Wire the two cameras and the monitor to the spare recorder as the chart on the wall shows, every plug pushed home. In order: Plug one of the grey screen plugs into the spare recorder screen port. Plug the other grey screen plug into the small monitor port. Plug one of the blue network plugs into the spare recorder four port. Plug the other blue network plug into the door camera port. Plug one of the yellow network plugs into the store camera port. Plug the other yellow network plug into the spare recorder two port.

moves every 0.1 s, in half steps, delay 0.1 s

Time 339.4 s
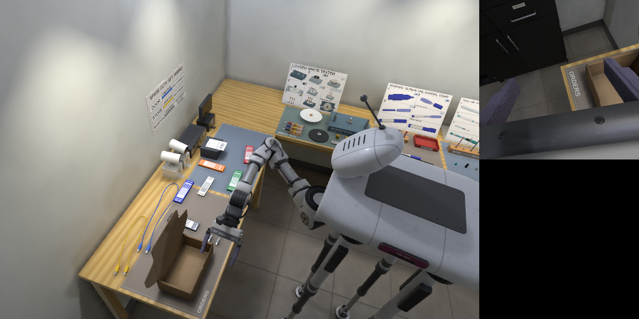C544 R491759378468558425408500540110e546733504

B512474501
B514469501
B515466501
B516463500
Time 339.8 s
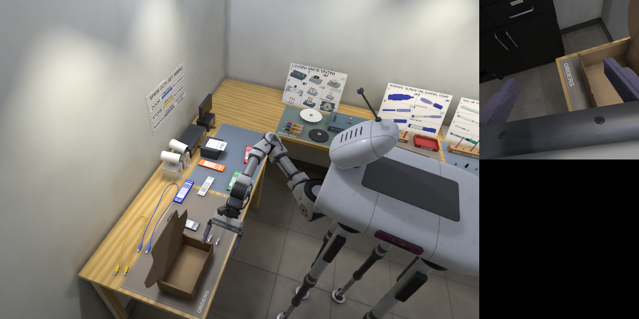C544 R491759390468558425408500539110e546733516

B518460501
B519459501
B519459501
B518460500
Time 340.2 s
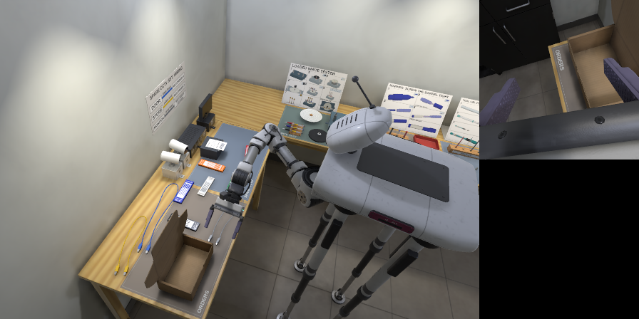C544 R492759408468558425408500539110e547733534

B517461501
B516464501
B514468501
B512472500
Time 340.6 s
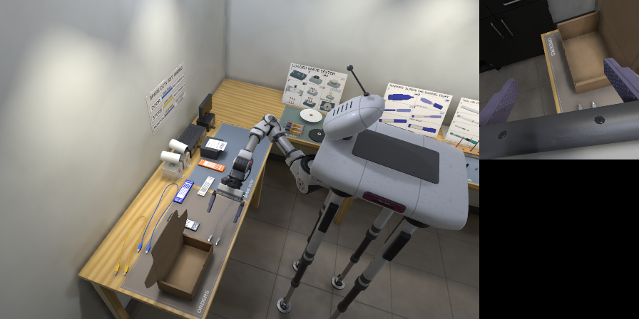C544 R493759426468558425408500539110e548733552

B510477500
B508483500
B505490500
hold
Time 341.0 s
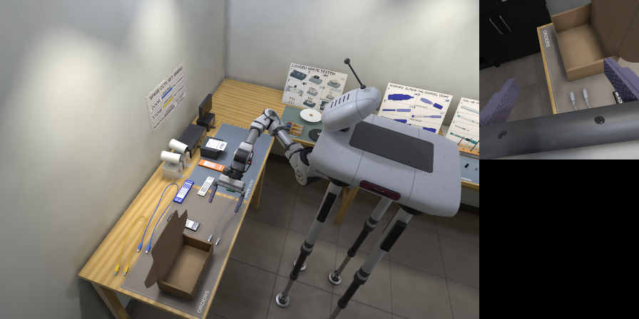C544 R494759437468558425408500539110e549733563

hold
hold
hold
hold
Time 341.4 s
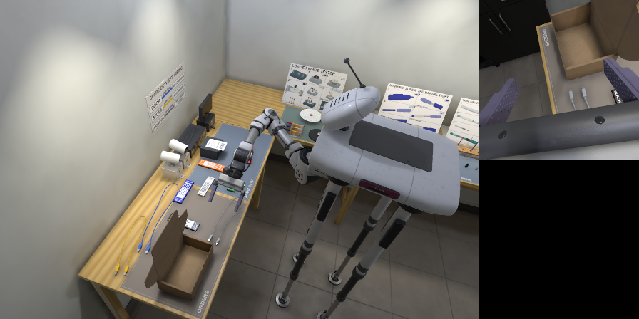C544 R494759438468558425408500539110e549733564

R501528506500500493487
R504554511504500486462
R504564514503500485500
R504562514503500485460
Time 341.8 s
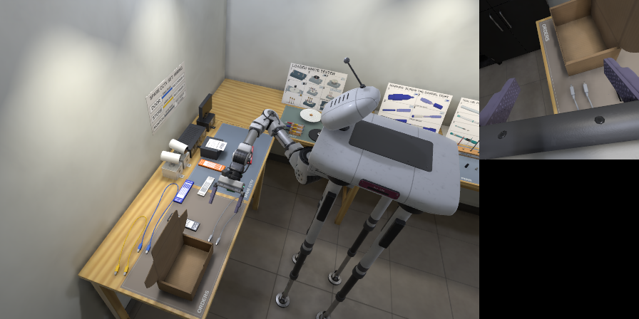C544 R494765439471560425408504539110e548735564

R505560513504500486460
R505558513504498486460
R505558513503498485460
R504562514504498484460
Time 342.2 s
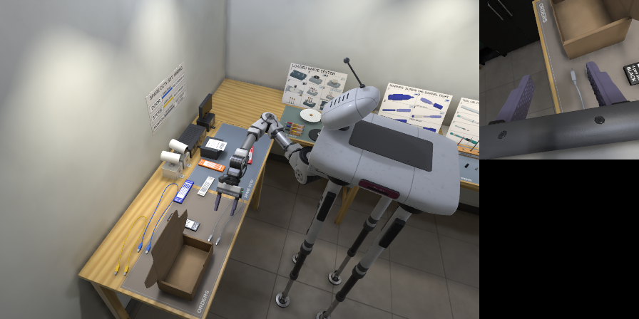C544 R495777442478564426409513539061e548742566

R505568513504498484463
R503570510504498486500
R499560498502500492500
R495544491502500496500
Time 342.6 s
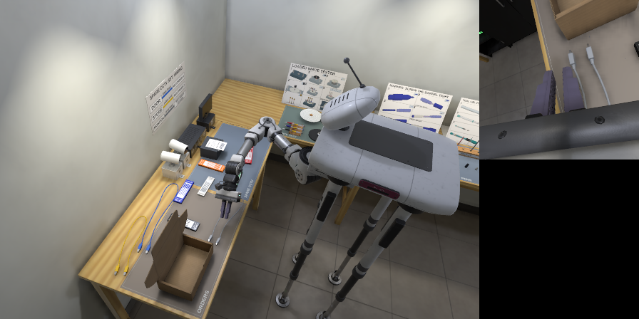C544 R496792444487568428410523538010e547749566

R495524491
hold
hold
hold
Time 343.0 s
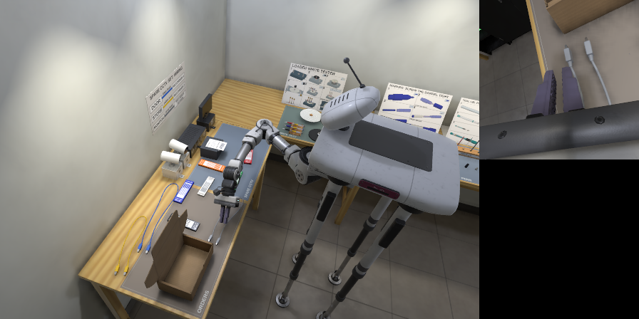C544 R495798443488569428411524538010e545751564

R491520480
R480540458
R476546451
R479542457
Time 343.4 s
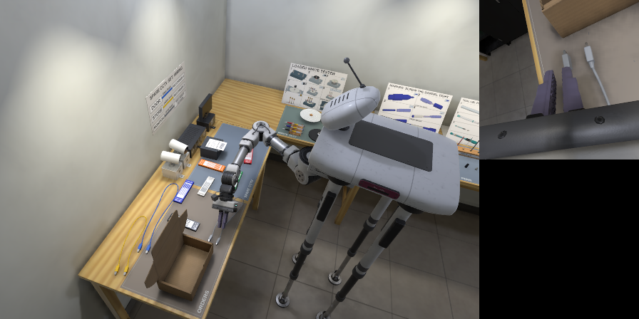C544 R493803437489569428411524538010e540752561

R483538463
R486536471
R491530484
R499522494
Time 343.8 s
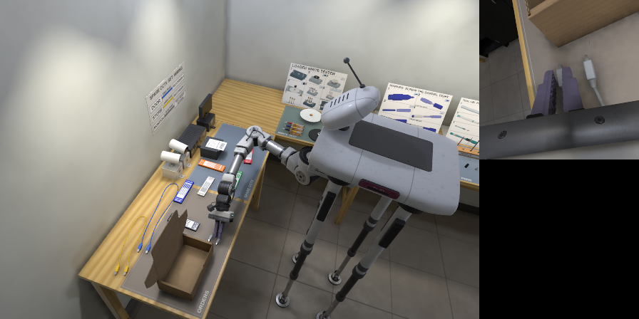C544 R489811430489569428411524538010e532755554

R508512498500500504500
R511506496504500511500
R514506496512500525500e488448488
R518508494520500539500e488476491
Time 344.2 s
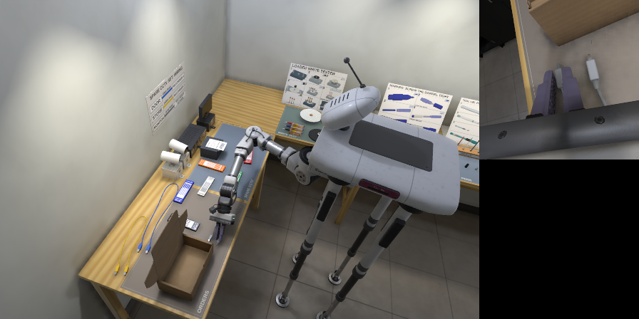C544 R491813429484569429409518538011e531755553

R521510492519500540500
R518514492509500523497e504570500
R517514493503500505511e505558501
R511508496e502526499
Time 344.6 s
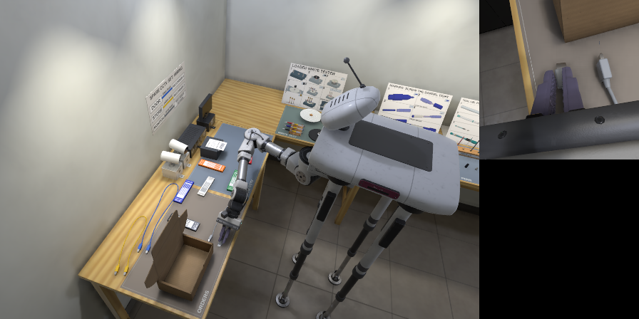C544 R494814427469570436408495538010e530758552

Re499508498
hold
hold
hold
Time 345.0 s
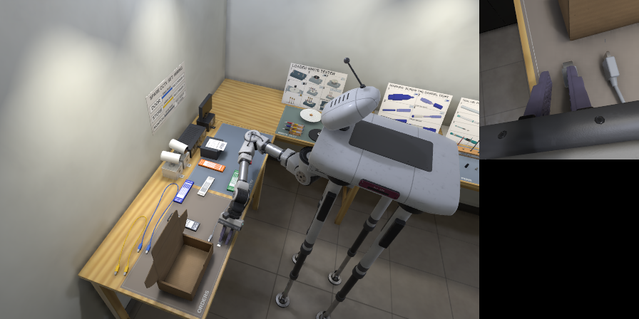C544 R496815427469570436408495538021e530762552

R495506503
R485506506
R476510510499502498500
R477514511499502494500e501490502
R482518508498500489479e498486501
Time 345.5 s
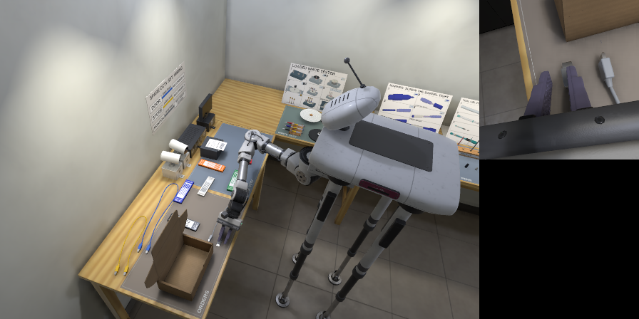C544 R494815427470570435408495538021e531761552

Re497492499
R488518507
hold
hold
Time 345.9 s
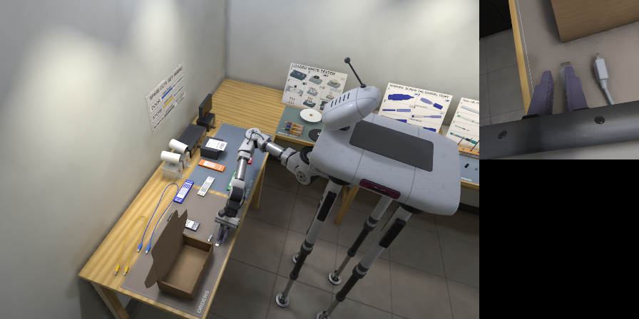C544 R492815428472569434407499538010e531759553

hold
hold
hold
R498504501
R500488504502502496510
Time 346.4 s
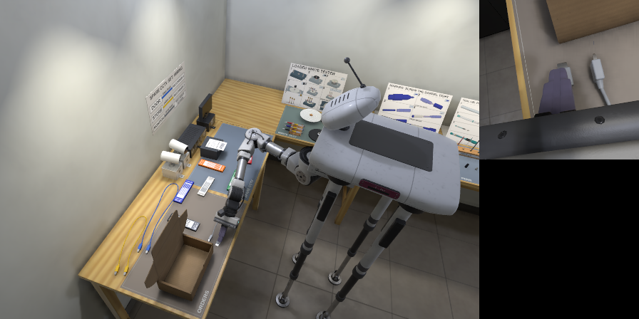C544 R492815428472569434408499538000e531759553

R504476519
R508468534
R512476549
R513484555e549462541
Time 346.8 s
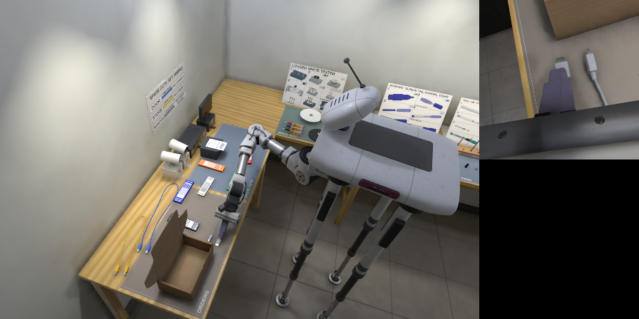C544 R493810433473570434408500539005e534754556

R510492538
hold
hold
hold
